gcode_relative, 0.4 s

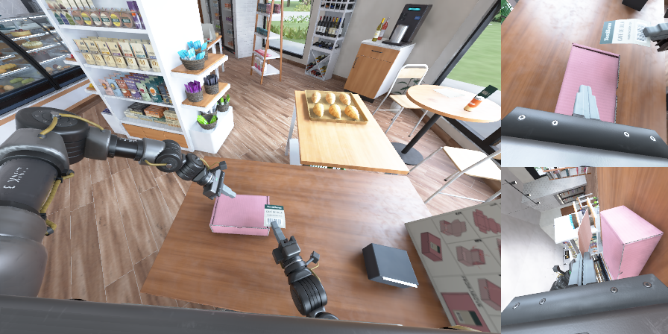R 384 -66 158, 92 38 -8, -8 0 -100, 0. L 507 102 155, 0 -64 -77, -100 0 0, 0. Base. Camera 130 4 734, 68 4 -73, 6 -100 0

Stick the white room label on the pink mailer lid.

T1 G91 G1 X35.1 Y78.1 Z-11.9 A0.4 B0.8 C1.3 S0.2
